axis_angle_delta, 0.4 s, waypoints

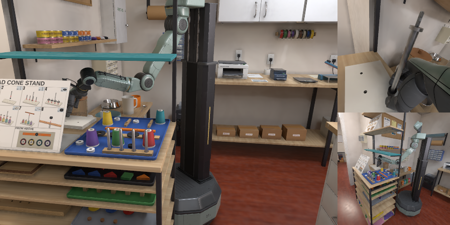R 753 -87 904, 37 -4 -93, -13 -99 -1, 31, tips 19 31 148, 31 81 150, 8 81 150, -13 48 79. Base. Camera 1096 1293 1327, -57 -76 -31, -80 60 0

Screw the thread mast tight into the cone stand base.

position: -0.2 -0.2 0.0; rotation: -0.01 -0.02 1.00 33.0; gripper: 3.1; thumb: 0.1 0.0 0.0; index: 0.0 0.0 0.0; middle: 0.0 0.1 0.0; ring: 0.0 0.0 0.1
base: 0.0 0.0 0.0
